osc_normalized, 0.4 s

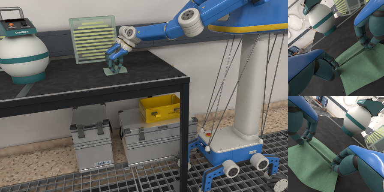R 690 -266 846, 0 11 -99, 100 5 0, 0, tips 17 47 121, 23 52 124, 4 54 124. L 686 -130 845, 0 -12 -99, -100 -1 0, 0, tips 16 -43 122, 22 -57 125, 4 -54 123. Base. Camera 818 1095 1172, -21 -90 -37, -97 25 -6

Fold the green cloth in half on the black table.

[0.001, 0.001, 0.134, 0.006, 0.016, 0.001, 1.00, 0.000, 0.000, 0.000, 0.000, 0.000, 0.000, 0.000, 0.000, 0.000, -0.001, 0.002, 0.136, -0.001, 0.004, -0.001, 1.00, 0.005, -0.014, -0.003, 0.000, 0.000, 0.000, 0.002, 0.009, -0.001, 0.000, 0.000, 0.000]
